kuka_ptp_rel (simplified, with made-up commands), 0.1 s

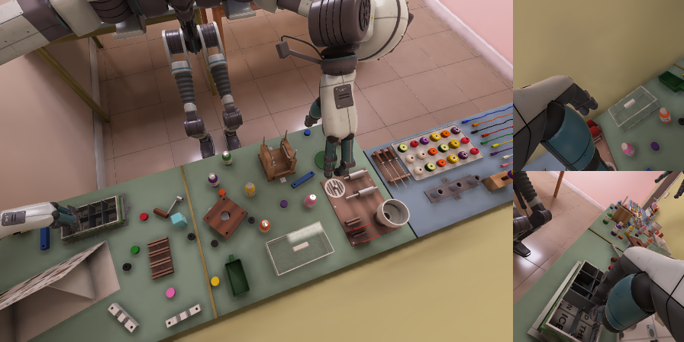R joints 114 75 -85 85 128 -81 -90, 655 -494 70, -2 6 -100, -8 99 6, 0, tips 22 50 153, 30 67 155, 6 67 155. L joints 110 55 -51 118 63 -97 52, 723 238 300, 0 0 -100, -100 0 0, 119, tips 22 14 152, 30 -130 154, 6 -130 154. Torso joints 292. Base. Camera 957 14 767, -41 12 -91, 27 96 0

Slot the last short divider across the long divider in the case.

R: PTP_REL {A1 0.25, A2 -0.90, A3 -0.39, A4 -1.47, A5 0.97, A6 -1.83, A7 -0.61}
